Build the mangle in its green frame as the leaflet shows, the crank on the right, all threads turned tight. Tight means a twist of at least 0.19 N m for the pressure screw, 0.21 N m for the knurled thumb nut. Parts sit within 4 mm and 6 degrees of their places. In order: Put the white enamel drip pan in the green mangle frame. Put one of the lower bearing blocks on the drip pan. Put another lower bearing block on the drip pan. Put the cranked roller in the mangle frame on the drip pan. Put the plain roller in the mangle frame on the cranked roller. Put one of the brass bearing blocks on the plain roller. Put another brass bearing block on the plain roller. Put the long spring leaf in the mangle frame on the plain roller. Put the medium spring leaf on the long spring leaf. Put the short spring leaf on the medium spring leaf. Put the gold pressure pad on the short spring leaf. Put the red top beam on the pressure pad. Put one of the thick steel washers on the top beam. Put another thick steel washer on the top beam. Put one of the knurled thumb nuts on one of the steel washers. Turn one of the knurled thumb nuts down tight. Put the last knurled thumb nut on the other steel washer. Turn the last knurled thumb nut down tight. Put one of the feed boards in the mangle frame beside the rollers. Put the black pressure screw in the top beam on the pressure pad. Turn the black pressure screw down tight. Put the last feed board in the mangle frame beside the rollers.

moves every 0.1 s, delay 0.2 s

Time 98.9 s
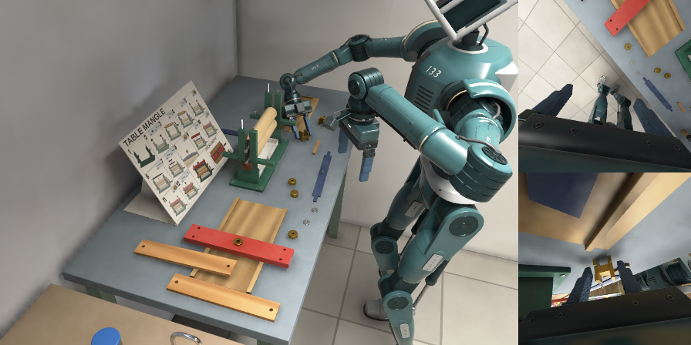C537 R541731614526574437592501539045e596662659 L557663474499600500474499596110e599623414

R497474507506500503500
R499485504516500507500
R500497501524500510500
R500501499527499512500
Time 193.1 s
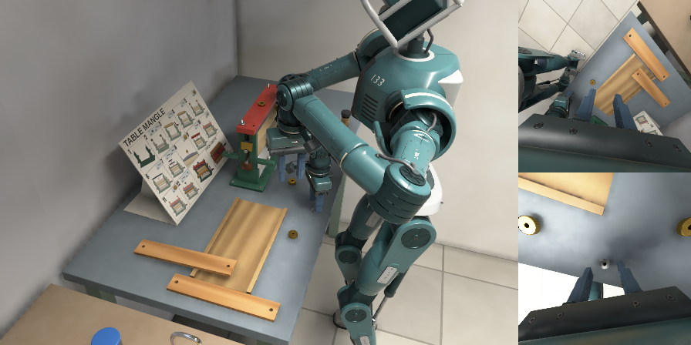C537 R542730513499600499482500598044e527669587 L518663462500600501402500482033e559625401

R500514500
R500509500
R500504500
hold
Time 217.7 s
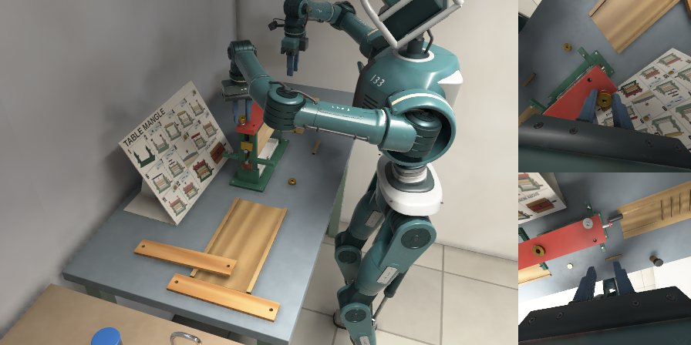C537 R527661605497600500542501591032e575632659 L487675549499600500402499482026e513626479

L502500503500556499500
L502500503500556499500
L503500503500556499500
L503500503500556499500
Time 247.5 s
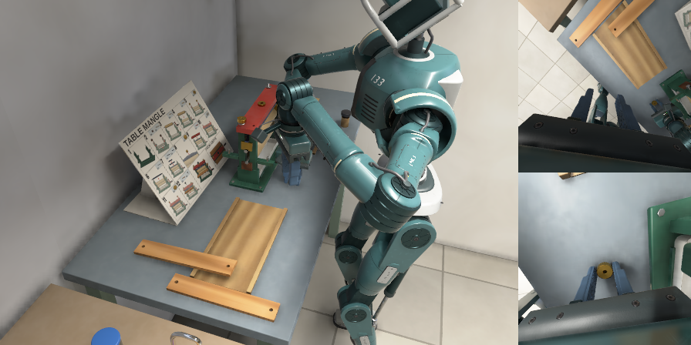C537 R526734546498600499406498534028e534665620 L517663462500600500474500597040e556630402

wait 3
R500493500
R500484499
R499469500
R499457502500499500500
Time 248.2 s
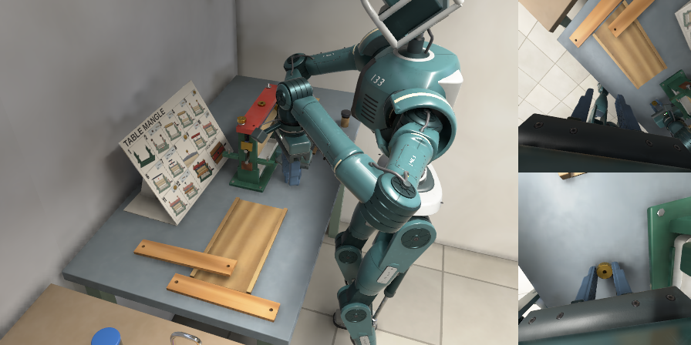C537 R526733546498600499406499534027e534665621 L517663462500600500474500597040e556630402

R498449507500491500500
R496447511500482499500
R495444514501476499500
R494441516501473500500e503462515
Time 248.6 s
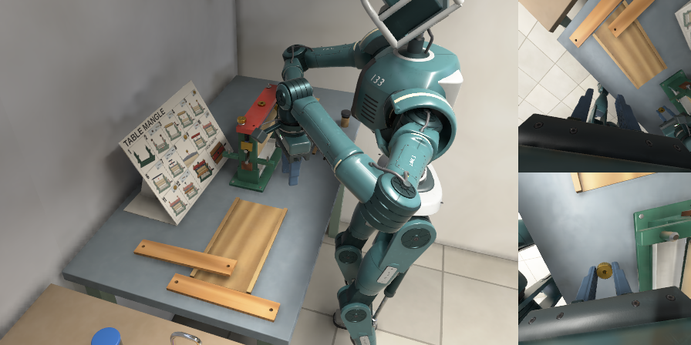C537 R526716547498600499404498528027e533656623 L517663462500600500474500597040e556630402

R493440517500473500500e506463515
R493440519500472500500e509467515 Le500501500
R491445523500472499500e512473516
R488450529501473499500 L500499500
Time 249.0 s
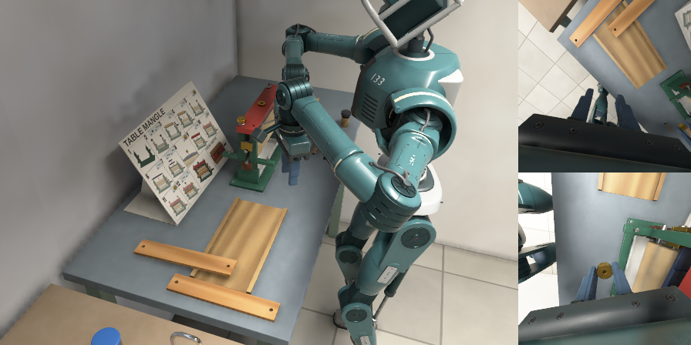C537 R523690554498600499400497491027e534640630 L517663462500600500474500597040e556630402

R485460540501474500500
R482469549500474500500e529485528
R479476554500474500500e532486528
R479481555500474500500
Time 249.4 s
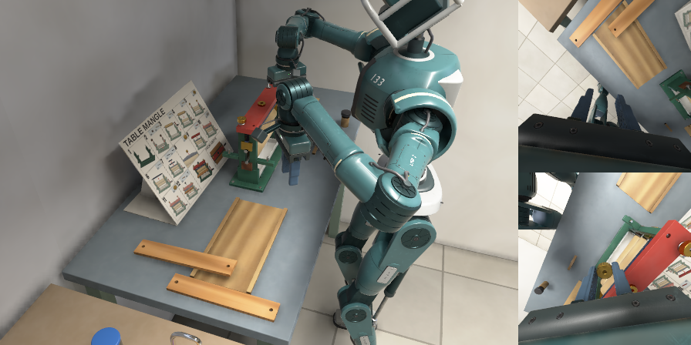C537 R519669567498600499412498452027e541631638 L517663462500600500474500597040e556630402

R479489556501473500500
R478497557501472500500
R479504555501473500500
R482509548501477500500
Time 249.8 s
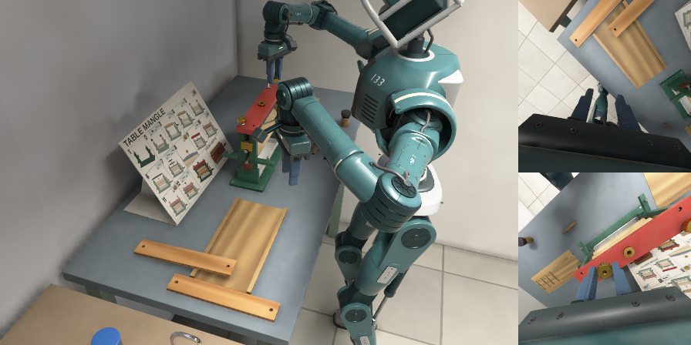C537 R510660591498600499438498422027e554629649 L517663462500600500474500597040e556630402

R489514530501486500500
R495516511
R498511501
R499504499
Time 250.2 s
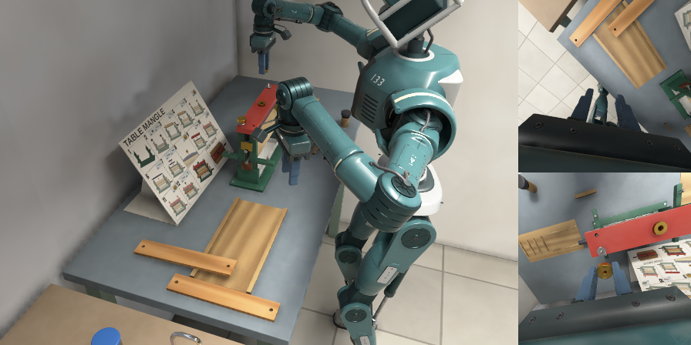C537 R503663611498600499466498406027e561632654 L517663462499600500474500597040e556630402

R500501500
hold
hold
hold
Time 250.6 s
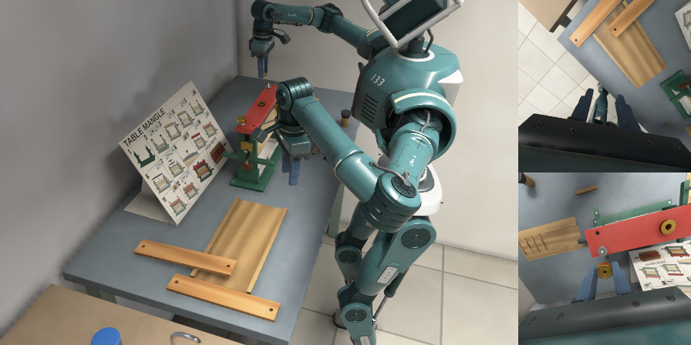C537 R502666611498600500466499406027e562633654 L517663462500600500474500597040e556630402

R506503497
R512507496500499501500
R512511496
R508513497
R504510498
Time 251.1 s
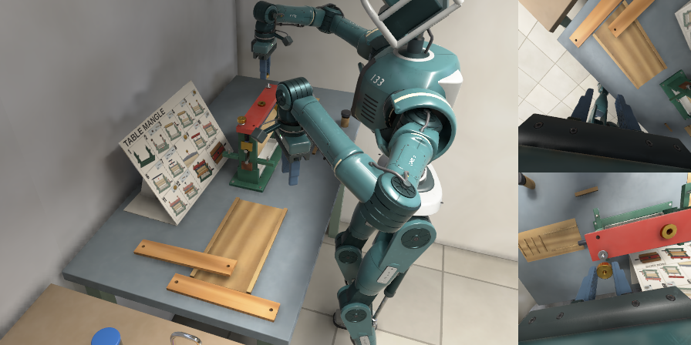C537 R505667610497600500467499406027e563634655 L517663462500600500474500597040e556630402

R501506500
R500503500
R500503500
hold
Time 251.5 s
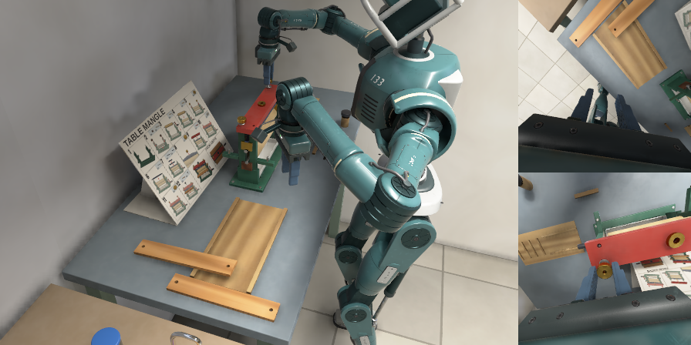C537 R507672609497600500467499406027e565635656 L517663462500600500474500597040e556630402

hold
hold
R500501500
R500502500
R501503500
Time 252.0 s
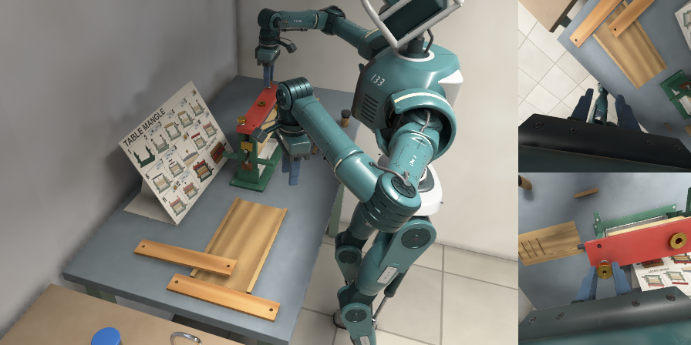C537 R507673609497600500467499406027e566636656 L517663462500600500474500597040e556630402

R501503500
R500502500
hold
hold
R500502500500523500500
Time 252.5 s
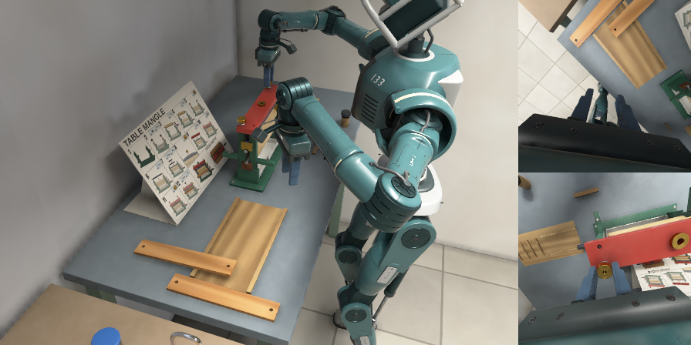C537 R507673609497600500467499406027e566636656 L517663462499600500474500597040e556630402

R500502500500546500500e501496500
R500502500499555500500
R500502500499556500500
R500502500499556500500
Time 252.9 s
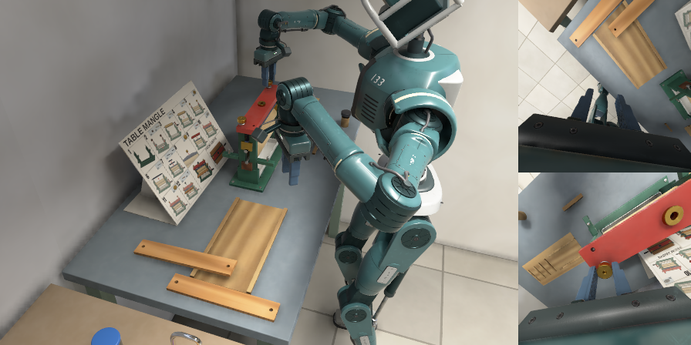C537 R507673609497600500430498428027e566635656 L517663462499600500474500597040e556630402

R501502500499555500500
R501502500500555500500
R501502500500557500500e501496500
R501502500499556500500
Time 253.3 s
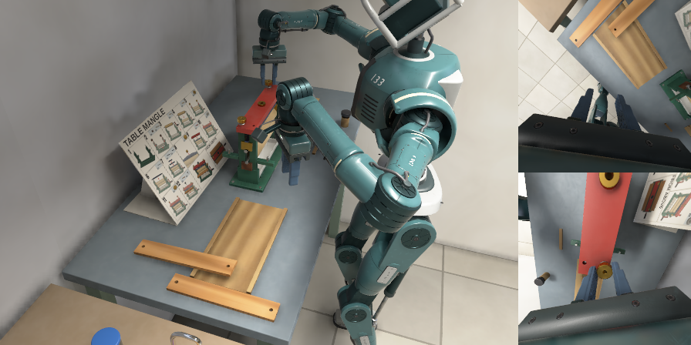C537 R507673609497600499400497502027e566635656 L517663462500600500474500597040e556630402

R501502500499556500500
R501502500500555500500
R501502500500556499500
R501502500499556499500
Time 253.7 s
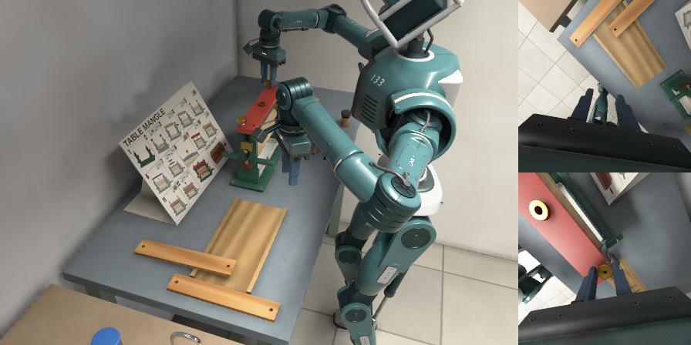C537 R507673609496600499435498576027e566634656 L517663462500600500474500597040e556630402

R502502500500555500500
R502501500500555500500
R501501500499556500500e501497500
R501501500499556499500
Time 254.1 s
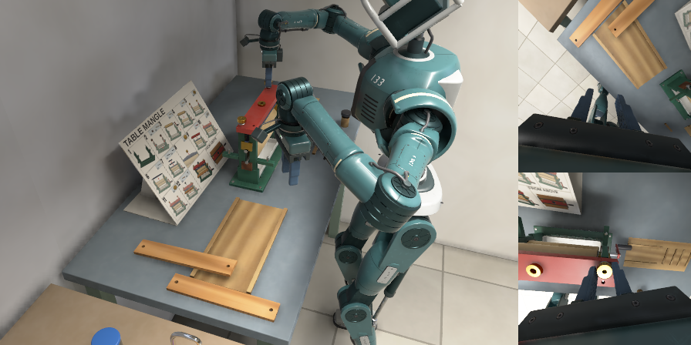C537 R507673609496600500512500599027e566635656 L517663462500600500474500597040e556630402

R501501500499555500500
R501501500500555500500
R501501500499555500500
R501501500499556500500e501496500
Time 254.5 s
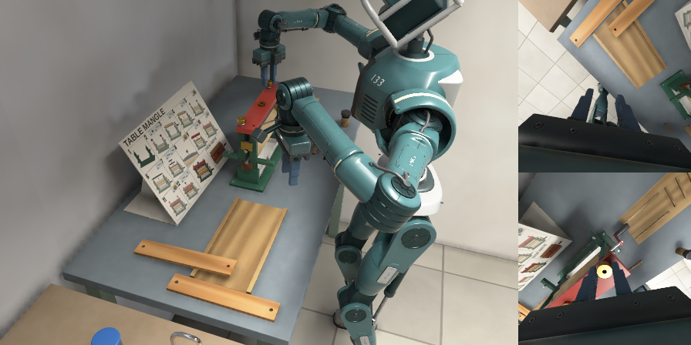C537 R507674609496600500581503558027e566634656 L517663462500600500474500597040e556630402

R501501500499556499500
R501501500499555500500
R501501500500551500500
R501501500500532499500
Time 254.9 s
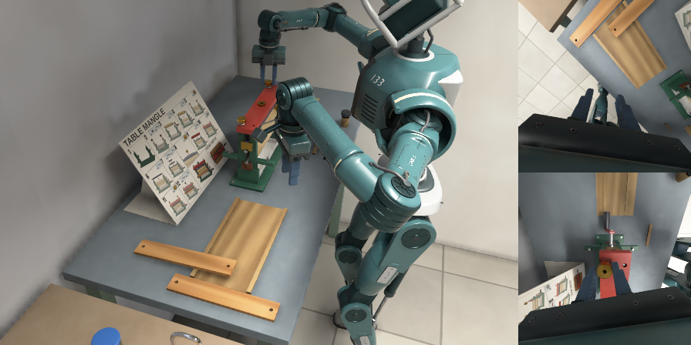C537 R507674609497600500598503478026e566633656 L517663462500600500474500597040e556630402

hold
R501501500500502500500
hold
hold
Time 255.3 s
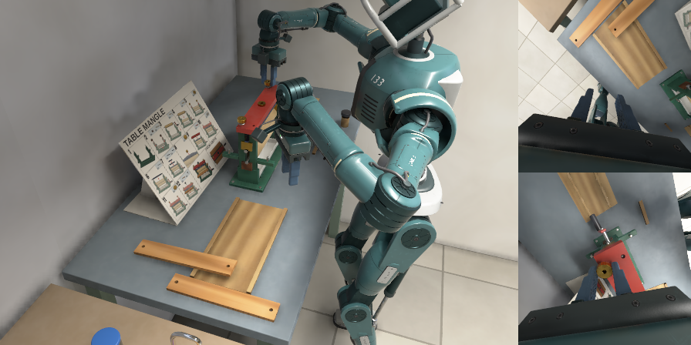C537 R507674609497600500582503443026e566633656 L517663462500600500474500597040e556630402

R500500500500500500500
hold
hold
hold
R500500500500500500511
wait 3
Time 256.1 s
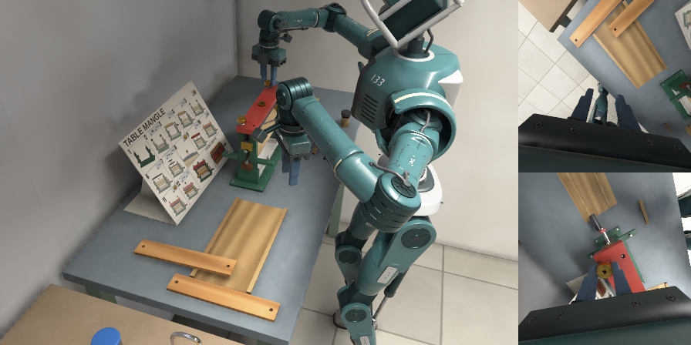C537 R507674609497600500582503442027e566633656 L517663462500600500474500597040e556630402

hold
R501500500500499500500
R501501500500497500500
R501501500500481500500
R500500500500460499500
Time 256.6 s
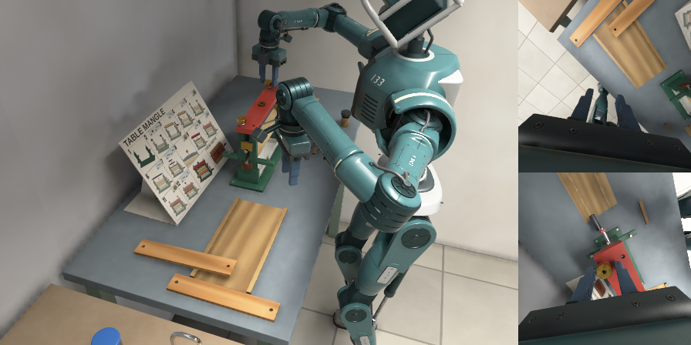C537 R507674609497600500582503443037e566633656 L517663462500600500474500597040e556630402

R500500500501448499500
R500500500501445500500
R500500500500444500500
R500500500500445500500e501497500
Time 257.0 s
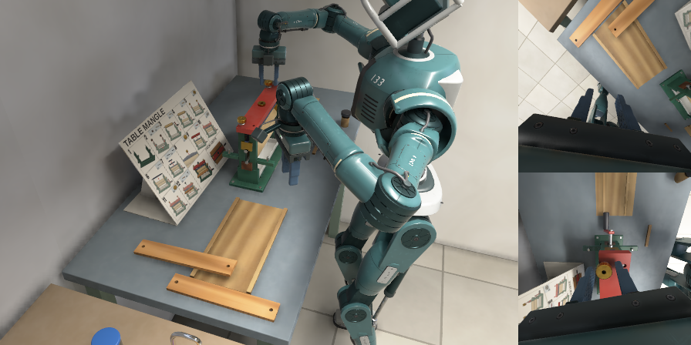C537 R507674609497600500600503499037e566634656 L517663462500600500474500597040e556630402

R500500500500445500500
R500499500501444500500
R500500500501445500500
R500500500500446500500
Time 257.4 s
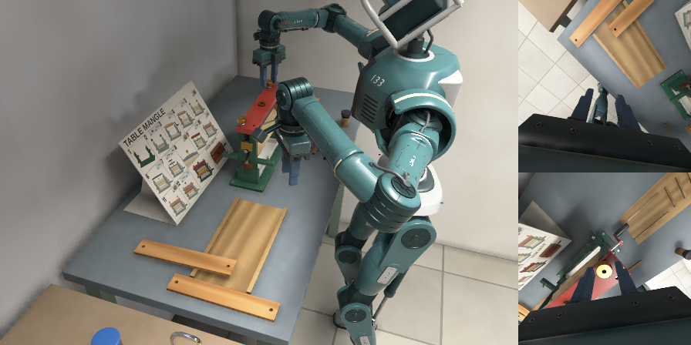C537 R507674609497600500567502574037e566634656 L517663462500600500474500597040e556630402

R500500500500445499500
R500501500501445499500
R500500500501445500500
R500500500500444500500e502499501
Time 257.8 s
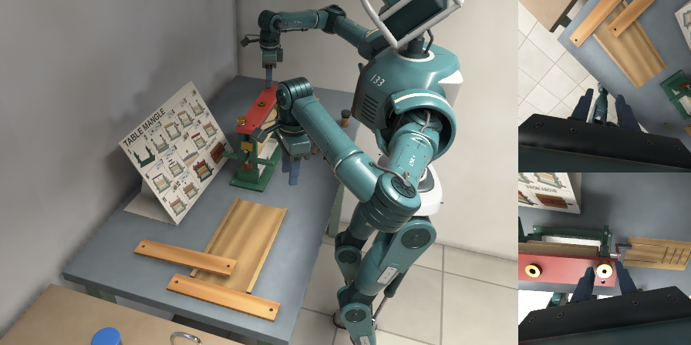C537 R507674609497600500492500600037e566635656 L517663462500600500474500597040e556630402

R500500500500445500500
R500500500500445500500
R500500500501445500500
R500500500501445500500
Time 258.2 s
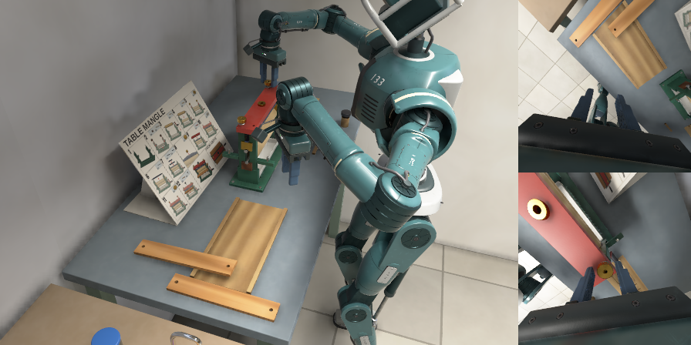C537 R507674609496600500421497561037e566635656 L517663462499600500474500597040e556630402

R500500500500445500500e501499500
R500500500500445499500
R500500500501445499500
R500500500501445500500
